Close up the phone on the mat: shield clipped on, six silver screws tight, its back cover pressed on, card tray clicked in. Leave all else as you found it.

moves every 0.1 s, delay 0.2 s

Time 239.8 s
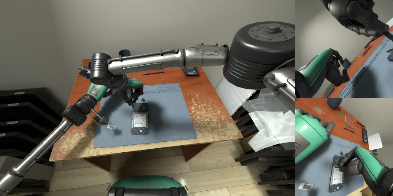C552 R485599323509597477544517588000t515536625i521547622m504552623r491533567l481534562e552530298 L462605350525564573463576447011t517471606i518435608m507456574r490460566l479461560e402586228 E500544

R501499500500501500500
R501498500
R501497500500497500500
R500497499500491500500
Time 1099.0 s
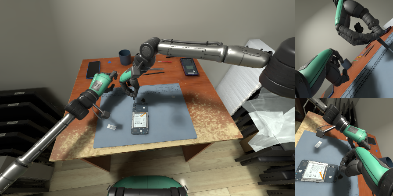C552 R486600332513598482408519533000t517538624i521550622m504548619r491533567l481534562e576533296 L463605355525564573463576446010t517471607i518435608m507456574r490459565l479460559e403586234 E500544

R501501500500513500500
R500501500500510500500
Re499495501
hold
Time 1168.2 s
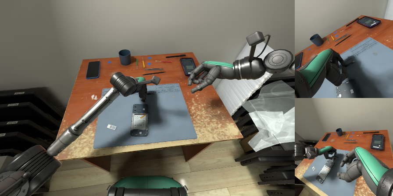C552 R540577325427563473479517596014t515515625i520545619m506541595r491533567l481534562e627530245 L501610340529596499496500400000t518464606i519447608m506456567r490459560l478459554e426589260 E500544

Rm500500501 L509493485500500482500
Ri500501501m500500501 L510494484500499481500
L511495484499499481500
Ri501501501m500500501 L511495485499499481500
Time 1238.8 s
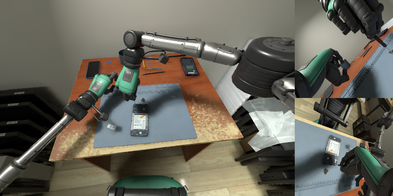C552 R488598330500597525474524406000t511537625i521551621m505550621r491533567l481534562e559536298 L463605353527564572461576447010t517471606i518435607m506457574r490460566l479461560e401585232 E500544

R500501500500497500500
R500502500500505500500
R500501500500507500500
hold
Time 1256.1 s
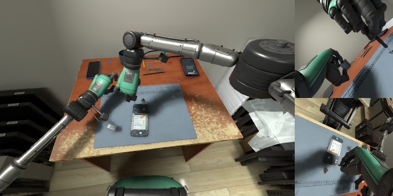C552 R488599330501597525468524408000t511537625i521551621m505550621r491533567l481534562e561536298 L463605353527564572461576447010t517471606i518435607m506457574r490460566l479461560e401585232 E500544

hold
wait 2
R500501499
hold
R500501500
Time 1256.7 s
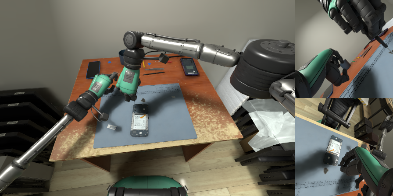C552 R488599330501597525468524408000t511537625i521551621m505550621r491533567l481534562e561536298 L464605353527564572461576447010t517471606i518435607m506457574r490460566l479461560e402585232 E500544

hold
hold
hold
hold
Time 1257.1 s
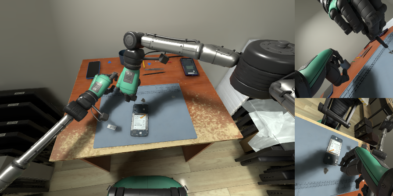C552 R488599330501597525468524408000t511537625i521551621m505550621r491533567l481534562e561537298 L463605353527564572461576447010t517471606i518435607m506457574r490460566l479461560e401585233 E500544

hold
R500499500
hold
R500499500500501500500
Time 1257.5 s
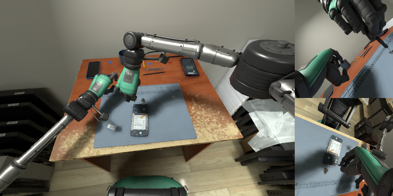C552 R488599330501597525468524408000t511537625i521551621m505550621r491533567l481534562e561537298 L463605353527564572461576447010t517471606i518435607m506457574r490460566l479461560e401585233 E500544

R500499499500502500500
R500499499500504500500
R500500500500504500500
R500500500500503500500
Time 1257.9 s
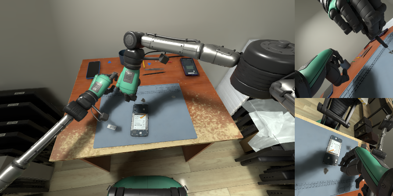C552 R488599330502597525465524409000t511537625i521551621m505550621r491533567l481534562e561537298 L464605353527564572461576447010t517471606i518435607m506457574r490460566l479461560e402585232 E500544

hold
hold
hold
R500499500500502500500
R500500500500504500500
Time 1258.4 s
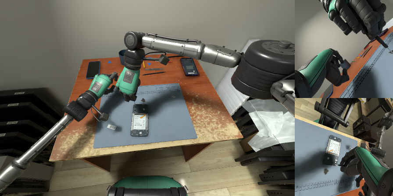C552 R488599330502597525463524410000t511537625i521551621m505550621r491533567l481534562e562537298 L464605353527564572461576447010t517471606i518435607m506457574r490460566l479461560e402585232 E500544

hold
hold
hold
hold
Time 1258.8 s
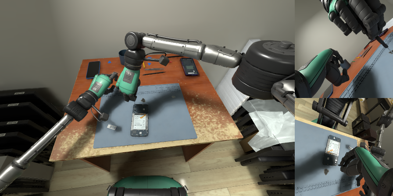C552 R488599330503597525460524412000t511537625i521551621m505550621r491533567l481534562e562537298 L464605353527564572461576447010t517471606i518435607m506457574r490460566l479461560e401585232 E500544

R500499500500502500500e500496501
R500499500500504500500
hold
R500500499
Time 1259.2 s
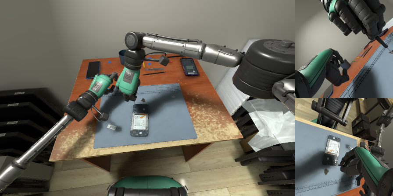C552 R488599330504597524457524413000t511537625i521551621m505550621r491533567l481534562e562536298 L464605353527564572461576447010t517471606i518435607m506457574r490460566l479461560e402585232 E500544

hold
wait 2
R500500500500502500500
R500500500500504500500
hold
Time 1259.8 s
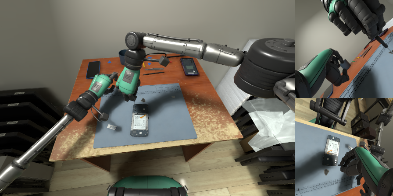C552 R488599329504597524456524413000t511537625i521551621m505550621r491533567l481534562e563536298 L464605353527564572461576447010t517471606i518435607m506457574r490460566l479461560e401585232 E500544

hold
hold
hold
hold
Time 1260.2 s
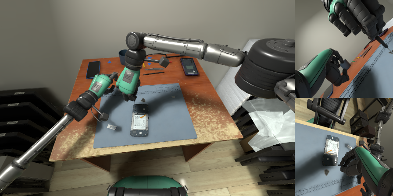C552 R488599329505597524454524415000t511537625i521551621m505550621r491533567l481534562e563536298 L463605353527564572461576447010t517471606i518435607m506457574r490460566l479461560e401585232 E500544

hold
R500500499
R500501499
hold
hold
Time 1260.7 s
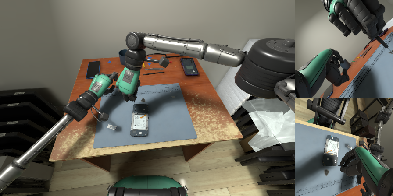C552 R488599329505597524454524415000t511537625i521551621m505550621r491533567l481534562e563536298 L463605353527564572461576447010t517471606i518435607m506457574r490460566l479461560e401585232 E500544

R500501500500502499500
R500501500500505499500
R500501500500506500500
R500500500500506500500
R500500500500504500500
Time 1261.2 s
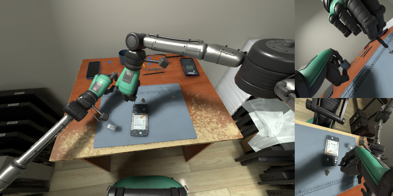C552 R488599329507597524450524417000t511537625i521551621m505550621r491533567l481534562e564536298 L463605353527564572461576447010t517471606i518435607m506457574r490460566l479461560e401585233 E500544

hold
R500501500
hold
hold
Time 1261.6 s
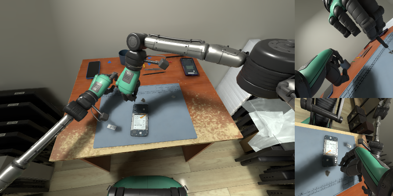C552 R488599329508597524447524419000t510537625i521550621m505550621r491533567l481534562e564536298 L463605353527564572461576447010t517471606i518435607m506457574r490460566l479461560e401585233 E500544

hold
R500500500500503500500
R500500500500507500500
R500501501500510500500
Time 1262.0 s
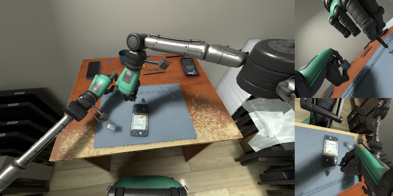C552 R488599329508597524446524420000t510537625i521550621m505550621r491533567l481534562e564536298 L463605353527564572461576447010t517471606i518435607m506457574r490460566l479461560e401585233 E500544

R499501501500512500500
R499500500500513500500
R499500499500513500500e506497500
R500500500500511500500t508499500
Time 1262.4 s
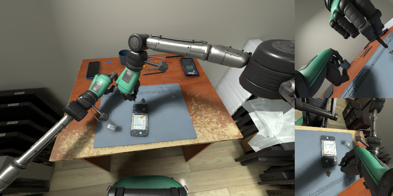C552 R488599329512597522434524429000t510537625i521550621m505550621r491533567l481534562e566536297 L463605353527564572461576447010t517471606i518435607m506457574r490460566l479461560e401585233 E500544

R500500500500509500500t509497500
Rt509497500
R499500500500502500500t506499499i500501500
Rt499502499
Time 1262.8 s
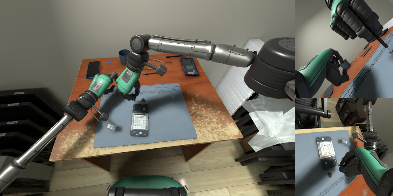C552 R488599329515597520425524438001t518534625i521550621m505549620r491533567l481534562e568535297 L464605353527564572461576447010t517471606i518435607m506457574r490460566l479461560e401585232 E500544

Rt496503500m500501501
Rt495502500m500499500
Rt494503500
Rt493505499
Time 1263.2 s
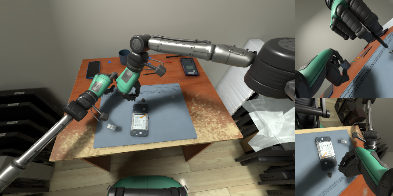C552 R488599329515597520425524438000t517535625i521551621m505549621r491533567l481534562e568535297 L464605353527564572461576447010t517471606i518435607m506457574r490460566l479461560e401585232 E500544

Rt493506499
Rt496507498
R501499500t500507498
R501498500t504505498
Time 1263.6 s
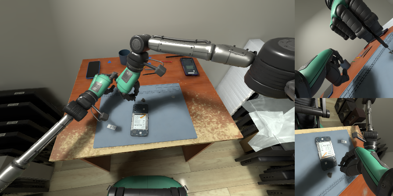C552 R488599329515597520425524438000t511537625i521551621m504550621r491533567l481534562e568535297 L463605353527564572461576447010t517471606i518435607m506457574r490460566l479461560e401585232 E500544

R500497500
R500497499
Rt502499500
R500498500t503499500
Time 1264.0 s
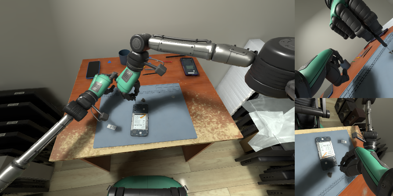C552 R488598329515597520425524438000t514537624i521552622m504549621r491533567l481534562e568535297 L463605353527564572461576447010t517471606i518435607m506457574r490460566l479461560e401585232 E500544

Ri500499500
Rt503501500m500500501
Rt501502500
Rt499505500
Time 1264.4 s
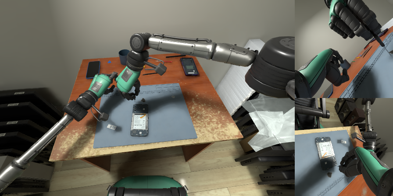C552 R488598329515597520425524438000t517535625i521552622m505548621r491533567l481534562e568535297 L463605353527564572461576447010t517471606i518435607m506457574r490460566l479461560e401585232 E500544

R500500501498500500500
R498498506491502498500
R497496512485505496500
R499496513488511497500t498498499
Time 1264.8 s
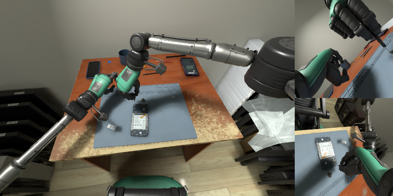C552 R488598330516597516425522438000t516537625i522553622m504549622r491533567l481534562e566535297 L464605353527564572461576447010t517471606i518435607m506457574r490460566l479461560e401585232 E500544

R504499511494519499500t497499499i500499500e502499500
R510500512499530500500t496499499i500500499e521496499
R513499515500539500500t496500498i500501500e529494497
R514499518500543500500t498501498m500499500e531494496
